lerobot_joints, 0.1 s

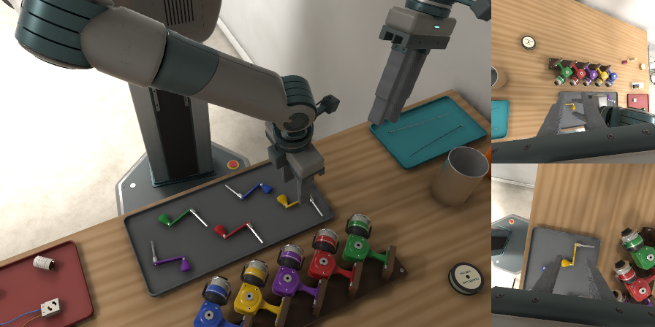R joints 111 -11 -121 88 -61 50 -20, 514 199 69, -3 14 -99, 97 22 0, 50. L joints 136 67 -118 119 -71 68 72, 554 316 292, 34 -32 -89, 32 -85 43, 36. Torso joints 720. Camera 985 -37 825, -58 16 -80, 26 97 0
{"right_j1.pos": 111.4, "right_j2.pos": -10.9, "right_j3.pos": -121.0, "right_j4.pos": 87.7, "right_j5.pos": -60.5, "right_j6.pos": 50.4, "right_j7.pos": -19.6, "right_grip.pos": 39, "left_j1.pos": 135.5, "left_j2.pos": 67.3, "left_j3.pos": -118.0, "left_j4.pos": 118.6, "left_j5.pos": -71.3, "left_j6.pos": 67.5, "left_j7.pos": 72.0, "left_grip.pos": 28, "t1.pos": 720.4}

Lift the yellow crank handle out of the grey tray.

{"right_j1.pos": 111.4, "right_j2.pos": -10.9, "right_j3.pos": -121.0, "right_j4.pos": 87.7, "right_j5.pos": -60.5, "right_j6.pos": 50.4, "right_j7.pos": -19.6, "right_grip.pos": 39, "left_j1.pos": 135.7, "left_j2.pos": 67.4, "left_j3.pos": -118.0, "left_j4.pos": 119.1, "left_j5.pos": -71.6, "left_j6.pos": 67.3, "left_j7.pos": 75.7, "left_grip.pos": 28, "t1.pos": 720.4}
